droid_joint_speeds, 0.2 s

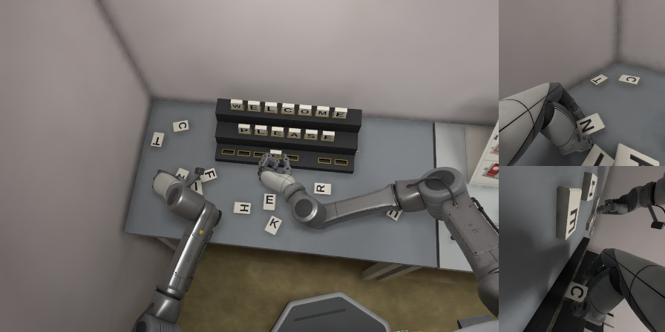R joints 55 18 -95 84 -28 -62 34, 661 84 900, 89 -29 -36, 31 95 1, 20, tips 14 25 134, 17 74 135, 7 49 67, -11 46 60. L joints 17 41 -31 99 6 -73 101, 662 390 867, 30 -20 -93, -57 -82 0, 19, tips 14 -26 135, 16 -75 136, 7 -47 80, -11 -43 71. Torso joints 813. Base. Camera 198 185 2088, 35 -1 -94, -19 -98 -6

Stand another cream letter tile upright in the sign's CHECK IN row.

[-0.04, -0.02, 0.00, 0.09, -0.01, -0.10, -0.05, 0.81, 0.000, 0.000, 0.000, 0.000, 0.000, 0.000, 0.000, 0.000, 0.000, 0.000, 0.000, 0.000, 0.01, -0.01, 0.00, -0.02, 0.00, 0.01, 0.00, 0.97, 0.001, -0.011, 0.000, 0.000, 0.009, 0.000, 0.000, 0.000, 0.000, 0.000, 0.000, 0.000, 0.000, 0.000, 0.000, 0.00]
